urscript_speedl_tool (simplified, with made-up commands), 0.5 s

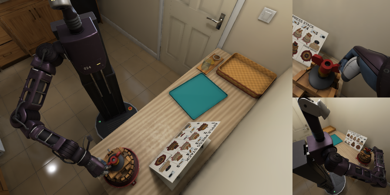R -193 777 108, 36 93 8, 68 -20 -70, 0, tips 18 37 68, 14 42 105, 5 37 63, -8 34 56, -19 33 50. Base. Camera 1066, -2 85 53, 100 2 0

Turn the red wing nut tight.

speedl(in_tool([0.116, -0.041, 0.033, 0.00, 0.00, 0.00]), a=5)
rq_move(255)
set_thumb([0.000, 0.000, 0.000])
set_index([0.000, 0.000, 0.000])
set_middle([0.000, 0.000, 0.000])
set_ring([0.000, 0.000, 0.000])
set_little([0.000, 0.000, 0.000])
set_base([0.000, 0.000, 0.000])
